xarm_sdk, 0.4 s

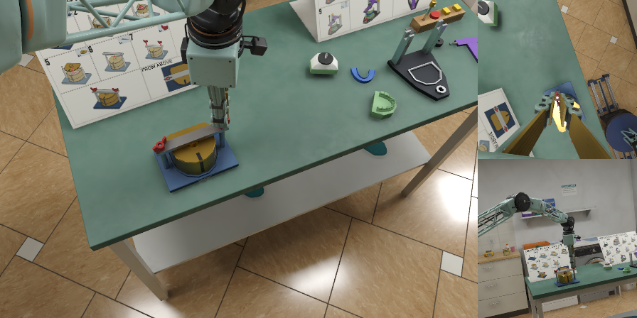R 929 532 141, 1 0 -100, -50 -87 0, 11. Camera 756 63 832, 21 45 -87, 91 -41 1
arm.set_servo_cartesian([929.2, 532.0, 141.1, -180.0, -0.4, -30.0])
arm.set_gripper_position(54)

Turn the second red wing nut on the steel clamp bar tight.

arm.set_servo_cartesian([927.6, 533.4, 141.3, -180.0, -0.2, -51.1])
arm.set_gripper_position(42)
